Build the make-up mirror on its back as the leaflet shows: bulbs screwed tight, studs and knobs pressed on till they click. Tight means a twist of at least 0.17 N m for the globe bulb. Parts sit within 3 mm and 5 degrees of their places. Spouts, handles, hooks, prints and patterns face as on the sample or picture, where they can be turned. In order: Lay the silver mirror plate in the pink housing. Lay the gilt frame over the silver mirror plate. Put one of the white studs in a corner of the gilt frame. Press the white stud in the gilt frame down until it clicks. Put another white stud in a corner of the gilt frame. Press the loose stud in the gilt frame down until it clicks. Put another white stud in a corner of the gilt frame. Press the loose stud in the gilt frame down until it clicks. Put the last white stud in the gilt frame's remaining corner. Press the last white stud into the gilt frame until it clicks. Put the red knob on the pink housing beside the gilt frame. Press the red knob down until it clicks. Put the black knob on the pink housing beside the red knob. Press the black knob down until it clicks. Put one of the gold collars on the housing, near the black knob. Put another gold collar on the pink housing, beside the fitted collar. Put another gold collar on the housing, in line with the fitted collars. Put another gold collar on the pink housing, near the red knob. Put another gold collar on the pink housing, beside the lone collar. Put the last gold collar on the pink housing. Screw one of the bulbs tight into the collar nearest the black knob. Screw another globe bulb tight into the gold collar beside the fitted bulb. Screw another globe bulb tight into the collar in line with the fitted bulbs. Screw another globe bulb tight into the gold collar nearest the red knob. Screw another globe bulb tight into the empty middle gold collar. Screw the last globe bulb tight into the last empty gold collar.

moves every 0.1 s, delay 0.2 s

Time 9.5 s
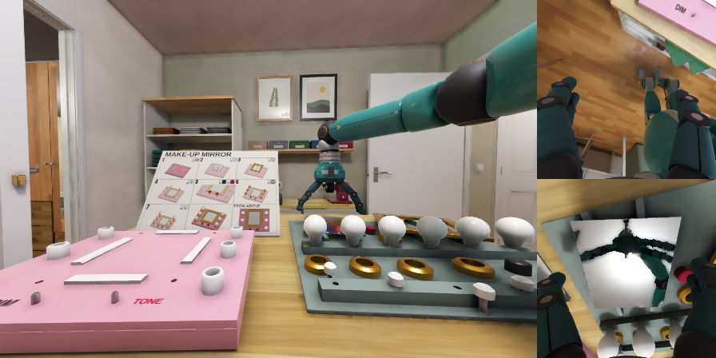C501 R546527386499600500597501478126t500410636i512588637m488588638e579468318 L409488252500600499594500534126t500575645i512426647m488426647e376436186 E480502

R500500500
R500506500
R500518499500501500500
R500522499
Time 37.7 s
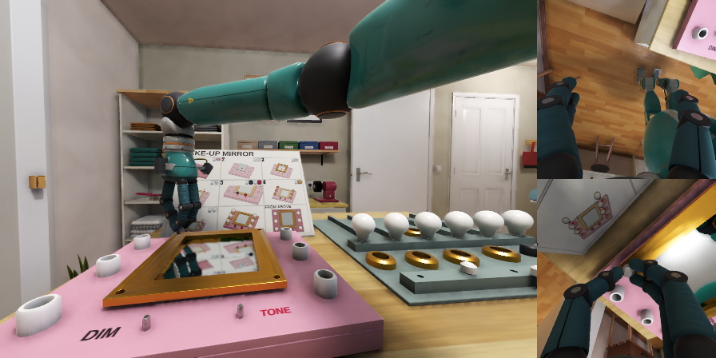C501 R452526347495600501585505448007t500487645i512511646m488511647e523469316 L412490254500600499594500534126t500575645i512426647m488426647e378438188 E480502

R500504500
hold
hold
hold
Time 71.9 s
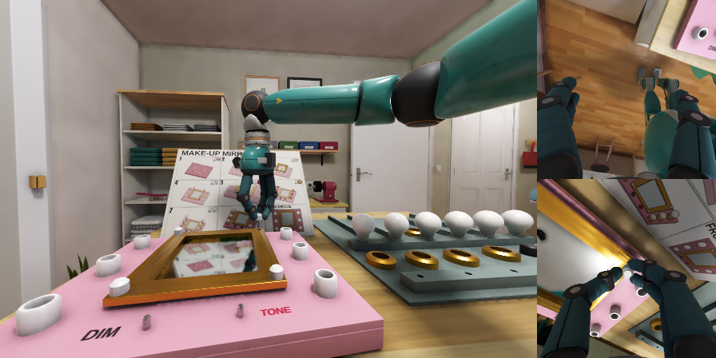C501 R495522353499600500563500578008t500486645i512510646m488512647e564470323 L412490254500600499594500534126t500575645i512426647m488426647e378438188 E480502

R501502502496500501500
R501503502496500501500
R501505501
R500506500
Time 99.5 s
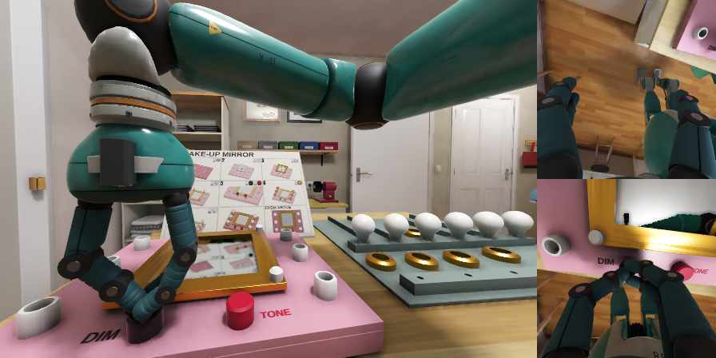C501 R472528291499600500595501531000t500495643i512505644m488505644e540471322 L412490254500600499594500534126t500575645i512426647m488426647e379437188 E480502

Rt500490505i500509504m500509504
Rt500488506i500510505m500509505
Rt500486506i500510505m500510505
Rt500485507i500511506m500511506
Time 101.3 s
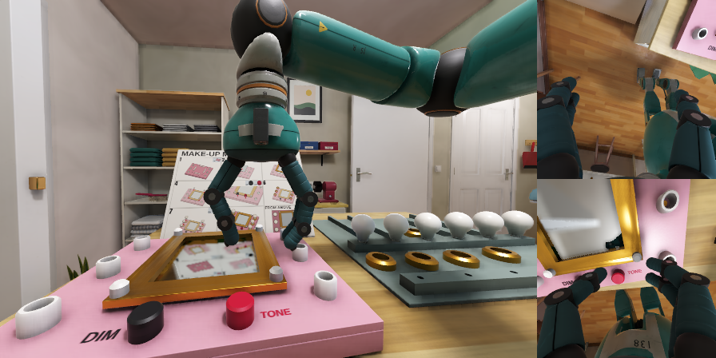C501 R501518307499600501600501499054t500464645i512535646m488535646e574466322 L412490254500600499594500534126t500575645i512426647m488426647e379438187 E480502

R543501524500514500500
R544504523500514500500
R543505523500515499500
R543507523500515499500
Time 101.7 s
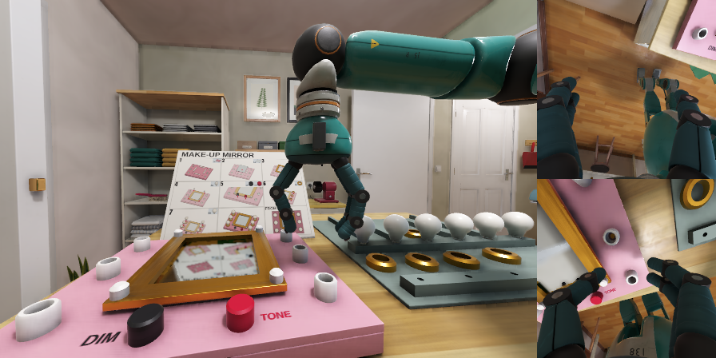C501 R518516318499600500597501477056t500463645i512536646m488536646e593461315 L410488254500600499594500535126t500575645i512426647m488426647e377435188 E480502

R542511523500514500500
R541515522500513500500
R535518519500512500500
R527520515500510500500
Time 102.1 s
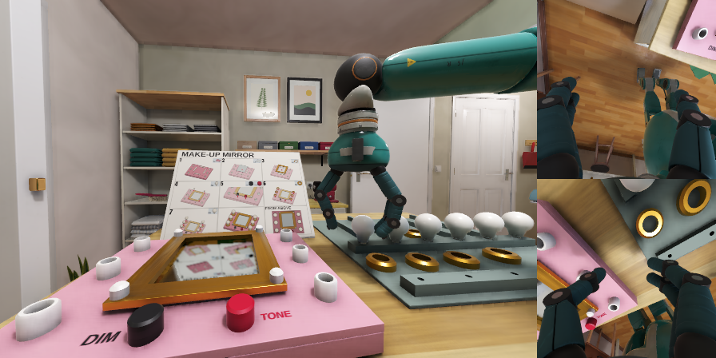C501 R537519328499600500590501456056t500463645i512536646m488536646e608460305 L410488254500600499594500535126t500575645i512426647m488426647e377435188 E480502

R517519509500506500500
R509516504
R504509502501501499500
hold
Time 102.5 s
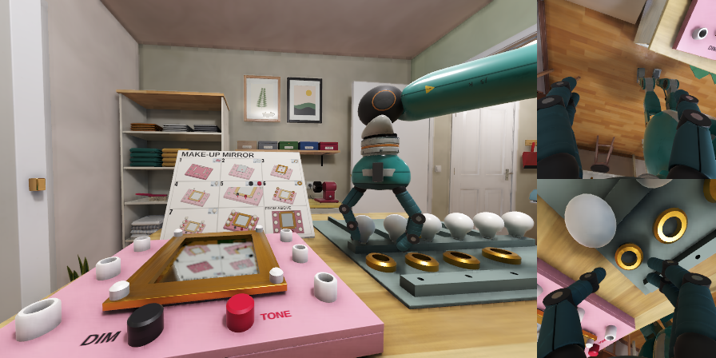C501 R549527335499600500583501444056t500463645i512536646m488536646e614460299 L410488254500600499594500535126t500575645i512426647m488426647e377435188 E480502

R499501499500500500500
hold
R500501500
R500508500
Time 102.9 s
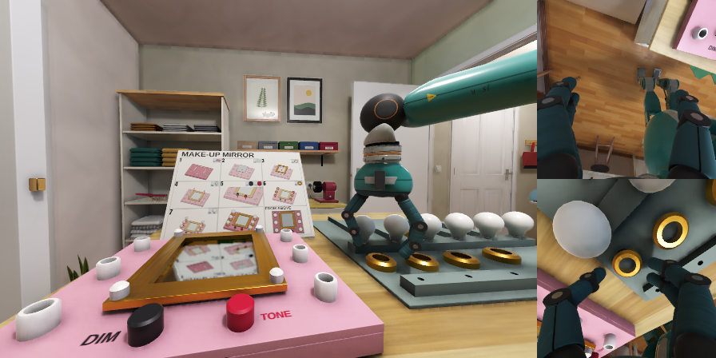C501 R550529335500600501582501443056t500463645i512536646m488536646e615461299 L410488254500600499594500535126t500575645i512426647m488426647e377435188 E480502

R499515500
R499514500
R500509500t500504500i500496500m500496500
R500505500t500512500i500488500m500488500
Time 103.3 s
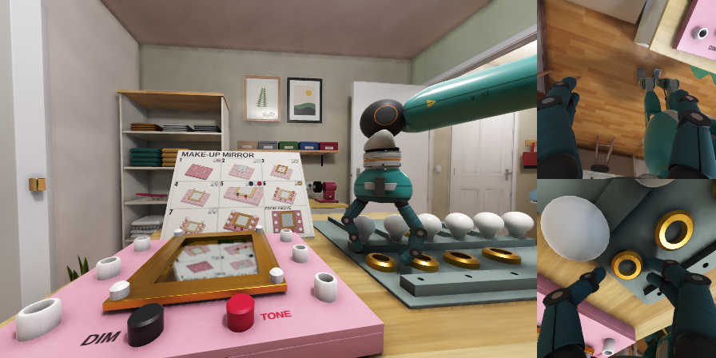C501 R550533335500600500582501443056t500463645i512536646m488536646e614462299 L410488254500600499594500535126t500575645i512426647m488426647e377435188 E480502

Rt500509500i500492500m500492500e500498501
R500501500t500504500i500497500m500497500
Rt500506498i500496499m500496499
Rt500511497i500493498m500492498
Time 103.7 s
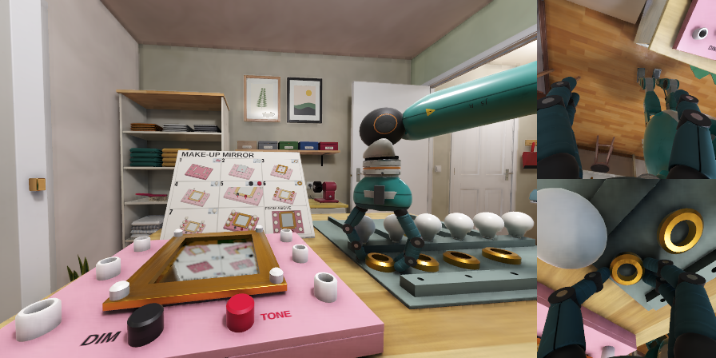C501 R550535335500600501582501443043t500470646i512529647m488529647e614463300 L410488254500600499594500535126t500575645i512426647m488426647e377434188 E480502

Rt500510497i500492498
R500499500t500511497i500491498m500491498
R500493500
R498485499
R492477497
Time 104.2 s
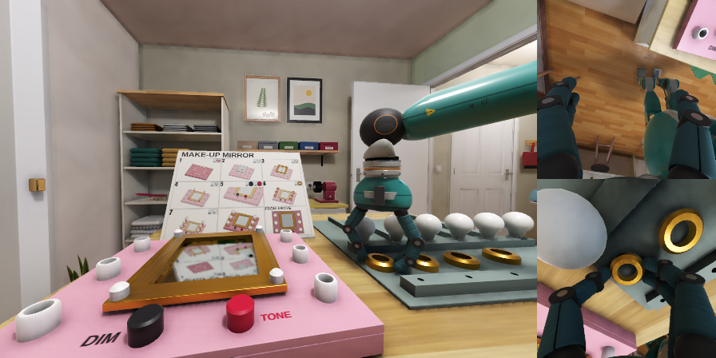C501 R550536335500600501582501443041t500471645i512529646m488529646e614462300 L410488254500600499594500535126t500575645i512426647m488426647e377434188 E480502

R484473494500499500500
R473473490500497500500
R463476486500497500500
R457481484500497500500e472500524
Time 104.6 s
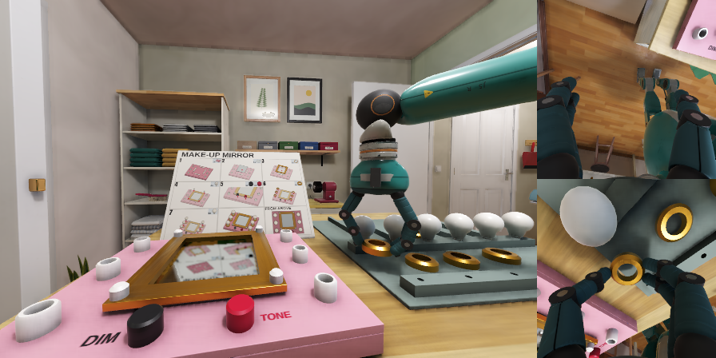C501 R546527334499600501582501443041t500471645i512529646m488529646e613460300 L410488254500600499594500535126t500575645i512426647m488426647e377434188 E480502

R455485483499496500500e466501526
R455489482499496499500e463503526
R454493482500496500500e460502524
R453496482500496500500
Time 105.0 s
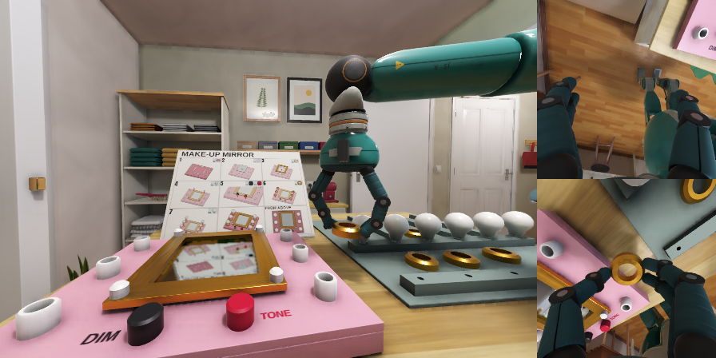C501 R528517327499600500585501448041t500471645i512529646m488529646e601460310 L410488254500600499594500535126t500575645i512426647m488426647e377435188 E480502

R453498481500497500500
R453499482500497501500
R453500482500496501500
R453500482500496500500
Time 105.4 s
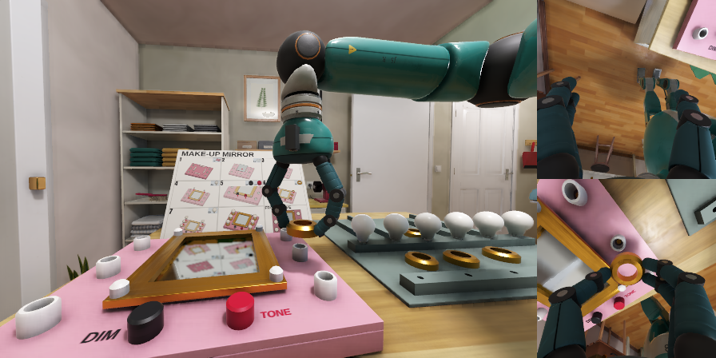C501 R510518318500600500588500452041t500471645i512529646m488529646e585464318 L412490254500600499594500534126t500575645i512426647m488426647e379437187 E480502

R453500481500496500500
R453501481500496501500
R453501482500496501500
R453502482500496501500
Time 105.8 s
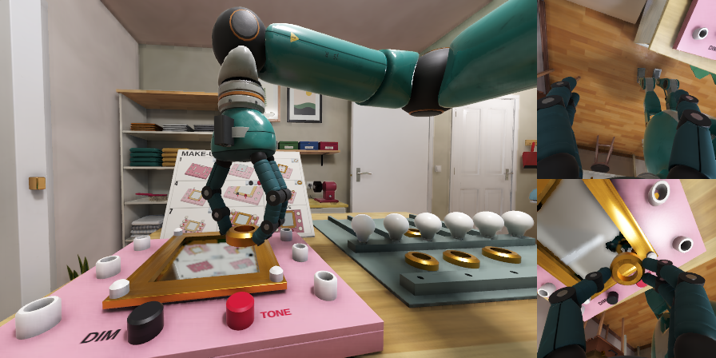C501 R489518309500600500591500458041t500471645i512529646m488529646e563466323 L412490254500600499594500534126t500575645i512426647m488426647e379437187 E480502

R453503481500496500500e451498492
R453505481500497500500
R454507482500497501500
R459509484500497501500
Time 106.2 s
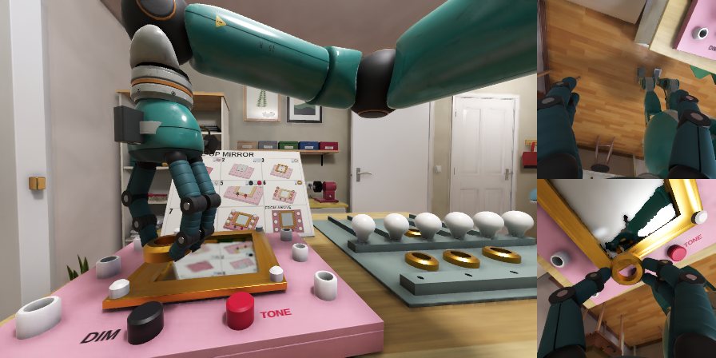C501 R469519301500600500593500463041t500471645i512529646m488529646e540466321 L412490254500600499594500534126t500575645i512426647m488426647e379437187 E480502

R465510487500497501500
R476511491
R486511494500499501500
R494507497
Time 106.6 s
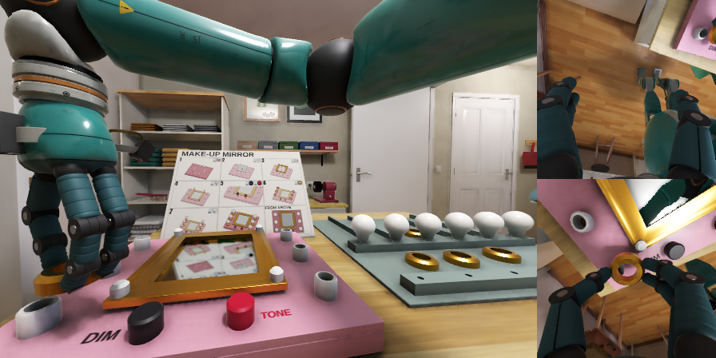C501 R451522294500600500594500467041t500471645i512529646m488529646e522468315 L412491254500600499594500534126t500575645i512426647m488426647e379437187 E480502

R498502499500499500500
hold
hold
hold
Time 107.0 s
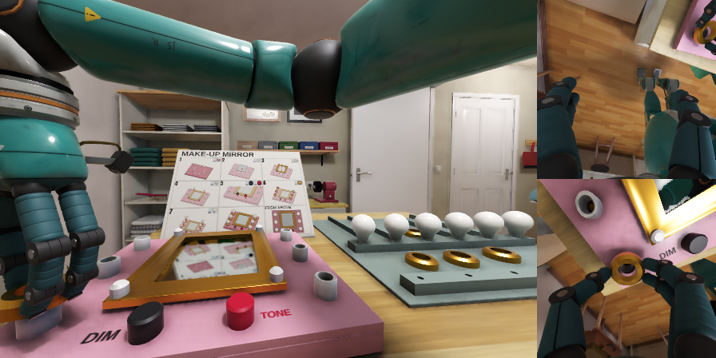C501 R447525293500600500595500468041t500471645i512529646m488529646e519470313 L412491254500600499594500534126t500575645i512426647m488426647e379437187 E480502

R501501500500500501500
R501502500
R500503500
R500504500
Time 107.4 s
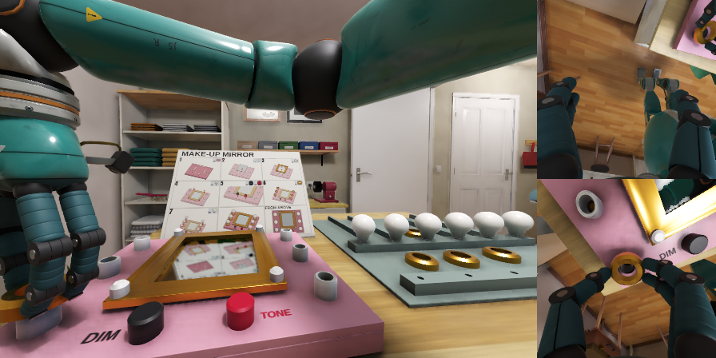C501 R447526293499600500595501469041t500471645i512529646m488529646e519470313 L412491254500600499594500534126t500575645i512426647m488426647e379437187 E480502

R500505500
R500505500
R499505500
R500505500
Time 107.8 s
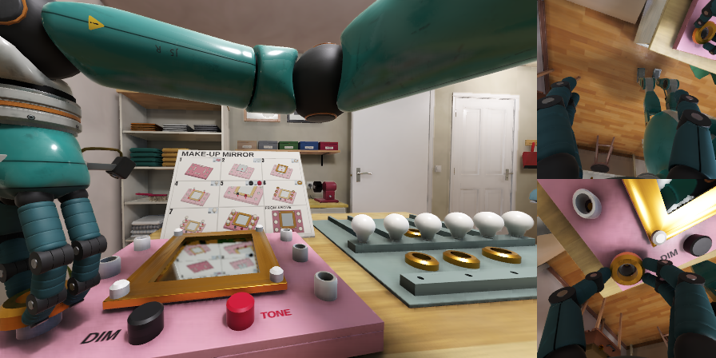C501 R447527293499600500595501469041t500471645i512529646m488529646e519471314 L412491254500600499594500534126t500575645i512426647m488426647e379437187 E480502

R500505500
R500505500
R500506500
R500505500
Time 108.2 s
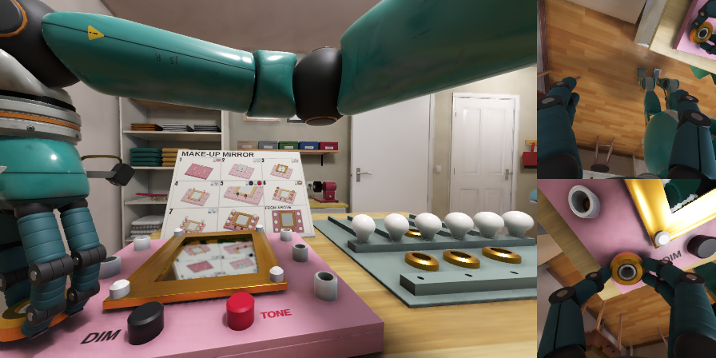C501 R447530293499600500595501469041t500471645i512529646m488529646e519472314 L412491254500600499594500534126t500575645i512426647m488426647e379437187 E480502

R500503500
hold
hold
hold
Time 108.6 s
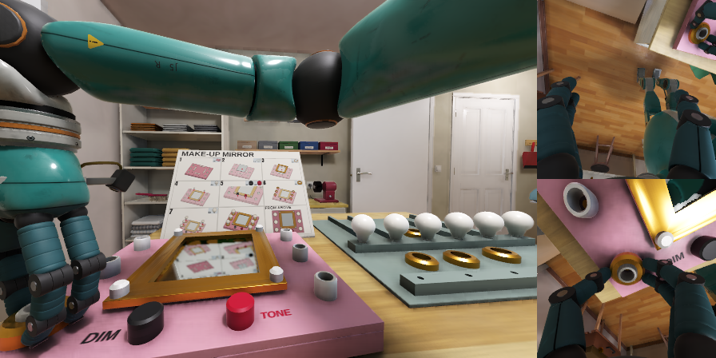C501 R447531293499600500595501469041t500471645i512529646m488529646e519473314 L412491254500600499594500534126t500575645i512426647m488426647e379437187 E480502

R500499500t500505499i500496499m500495499
Rt500499500i500499500m500499500
R500498500t500498500i500502500m500502500
R500497500t500498500i500503500m500503500
R501491500t500497500i500504500m500504500
R503485501t500497500i500504500m500504500
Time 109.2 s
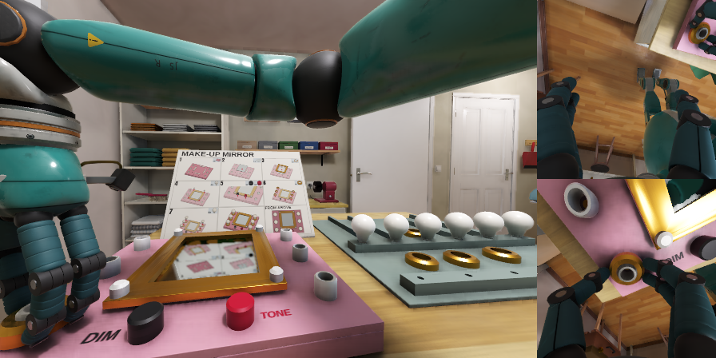C501 R447531293499600500595501469045t500468645i512530646m488530646e519473314 L412491254500600499594500534126t500575645i512426647m488426647e379437187 E480502

R514481505t500497500
R526481509t500497500i500503500m500503500
R538484513
R546488515
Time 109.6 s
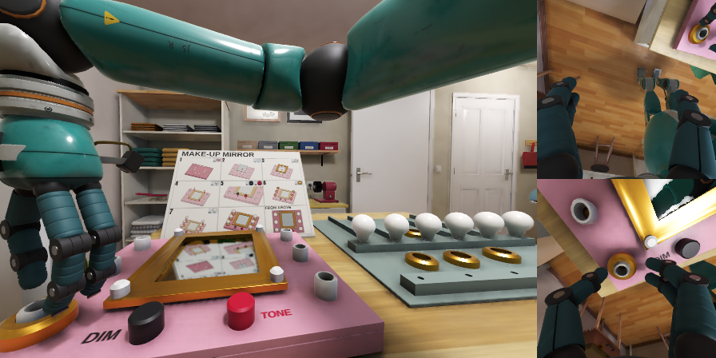C501 R448521295499600500595501469051t500465645i512533646m488534646e519467316 L410488255500600499594500535126t500575645i512426647m488426647e377435188 E480502

R549491516500501500500
R550494517500501499500
R550496517
R550497517
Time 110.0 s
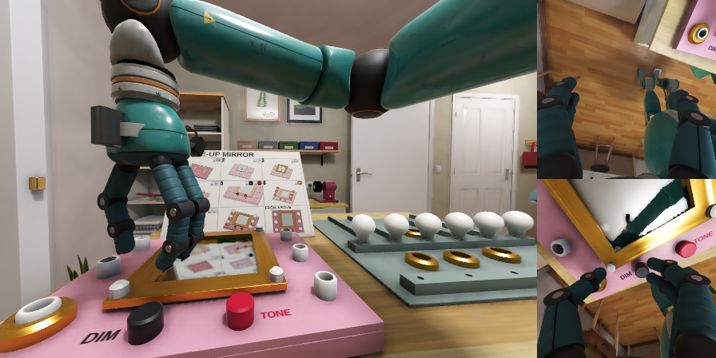C501 R471519301498600500595502468054t500464645i512535646m488535646e540467321 L412491254501600499594500534126t500575645i512426647m488426647e379437187 E480502

R550499517
R550500516
R550500516e554495491
R550500517
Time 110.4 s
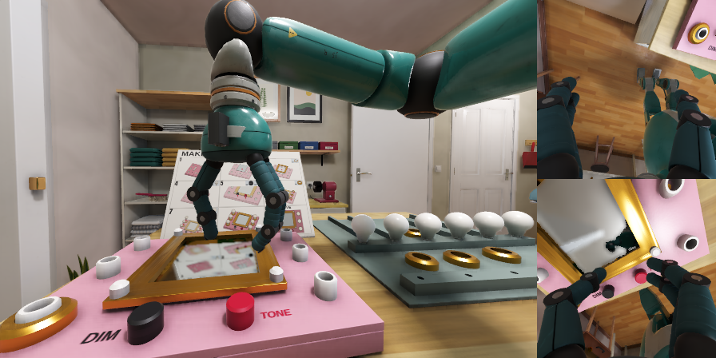C501 R493518308499600500595501468054t500464645i512535646m488535646e564467323 L412491254501600499594500534126t500575645i512426647m488426647e379438187 E480502

R550500517500501499500
R549500517
R549500517
R550500517
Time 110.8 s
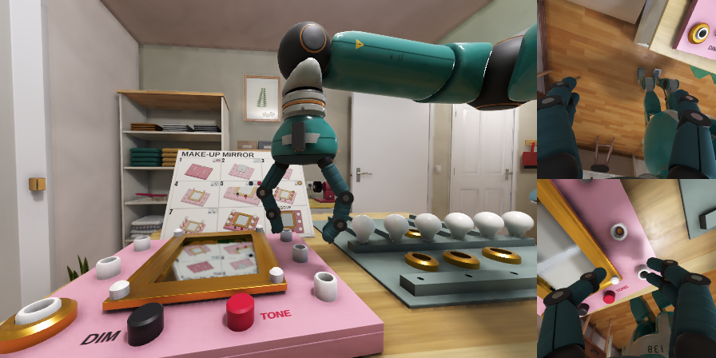C501 R513516317499600500595501468054t500464645i512535646m488535646e585462319 L410488255500600499594500535126t500575645i512426647m488426647e377435188 E480502

R550501517
R550503516
R549505516
R549507517
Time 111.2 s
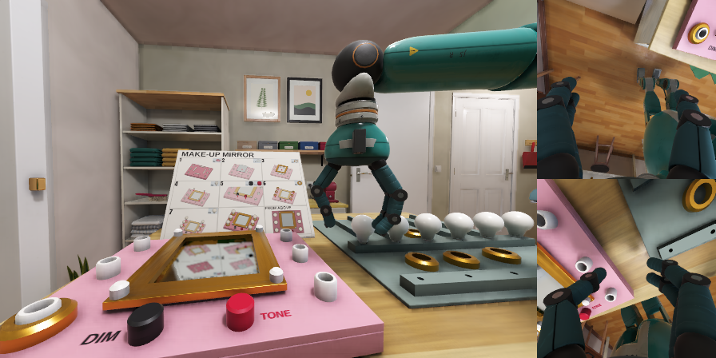C501 R535516324499600500595501468054t500464645i512535646m488535646e605460307 L410488254500600499594500535126t500575645i512426647m488426647e377435188 E480502

R549511517500501500500
R547514516
R540517514
R532520511
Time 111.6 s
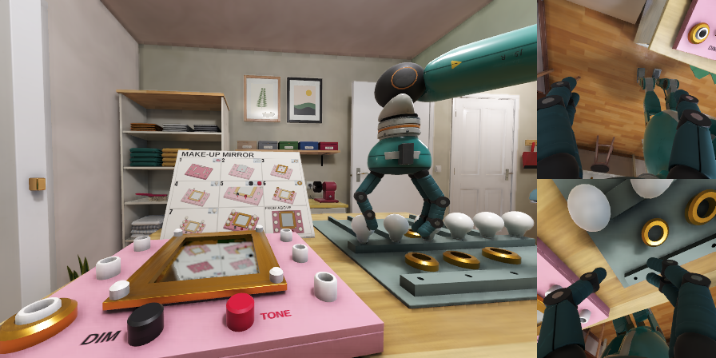C501 R556520332499600500594501467054t500464645i512535646m488535646e619455293 L410488255500600499594500535126t500575645i512426647m488426647e377435188 E480502

R521519507
R511516503
R504510501
hold
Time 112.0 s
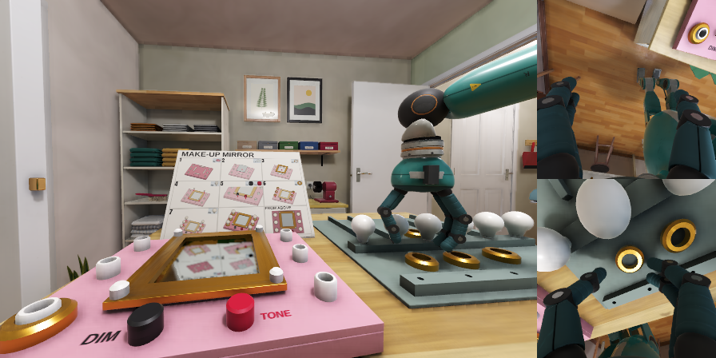C501 R569528336499600500594501467055t500464645i512535646m488535646e623454286 L410488255500600499594500535126t500575645i512426647m488426647e377435188 E480502

R500500500
hold
R500501500
R500507500
R500513500
R500513500
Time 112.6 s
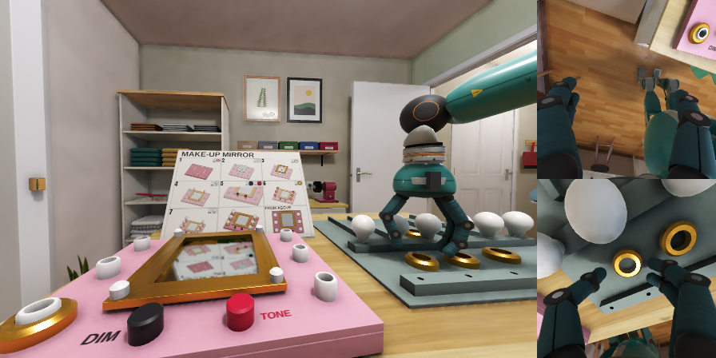C501 R569530336499600501594501467055t500464645i512535646m488535646e623454286 L410488254500600499594500535126t500575645i512426647m488426647e377435188 E480502

R500509500t500504500i500496500m500496500
R500505500t500511500i500489500m500488500
R500502500501500499500t500503500i500498500m500498500
R500501500t500502500i500498500m500498500
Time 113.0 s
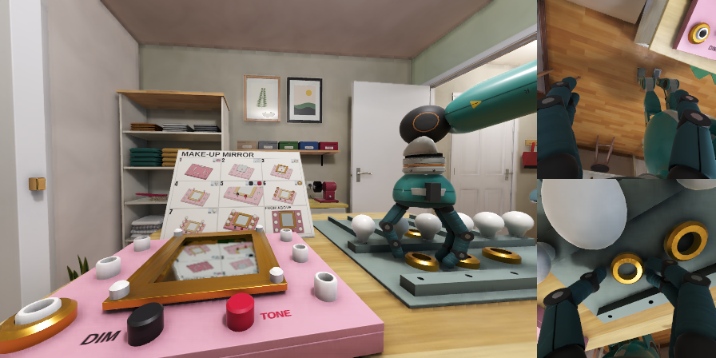C501 R569535336499600501594501467053t500464645i512535646m488535646e622455287 L410488254500600499594500535126t500575645i512426647m488426647e377435188 E480502

R500501500500500500500t500503500i500499500m500498500
Rt500508499i500494499m500494499
R500500500t500511497i500491498m500491498
R500498500t500511497i500491498m500490498
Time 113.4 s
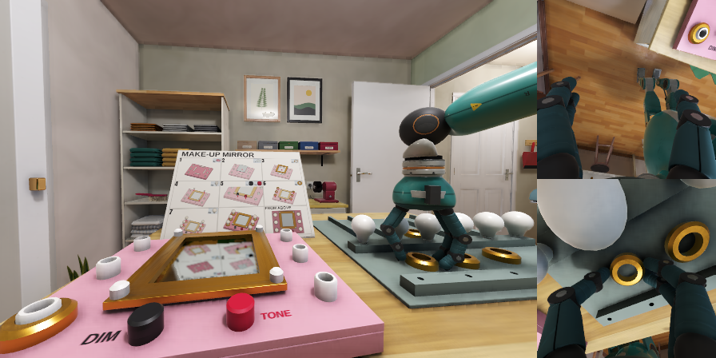C501 R569535336500600501594500467044t500469645i512530647m488530647e622456287 L410488255500600499594500535126t500575645i512426647m488426647e377435188 E480502

R499492500t500511497i500491498
R498484500
R491478499500501500500
R481474497500502500500
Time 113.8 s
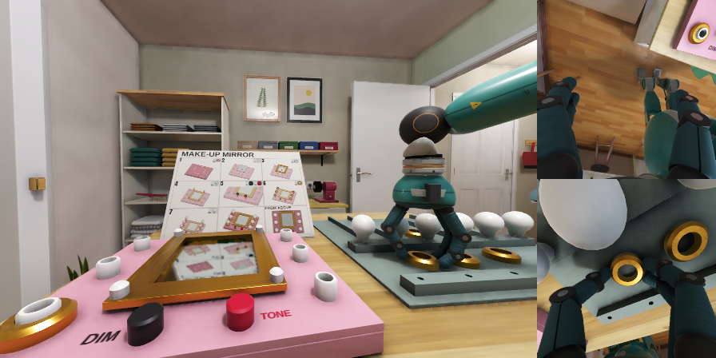C501 R569534336500600501594500467041t500471645i512529646m488529646e622455287 L410488255500600499594500535126t500575645i512426647m488426647e377435188 E480502

R468474495500503500500e490502515
R458477494500505500500e483504524
R452482493500505500500
R450487493499505500500
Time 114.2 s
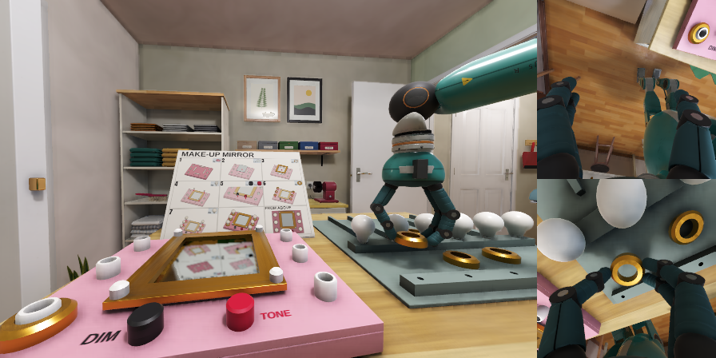C501 R561523335500600501593501464041t500471645i512528646m488529646e620455290 L410488254500600499594500535126t500575645i512426647m488426647e377435188 E480502

R450491493499506500500
R449494493500506500500
R448497492500505500500
R448499492500505500500
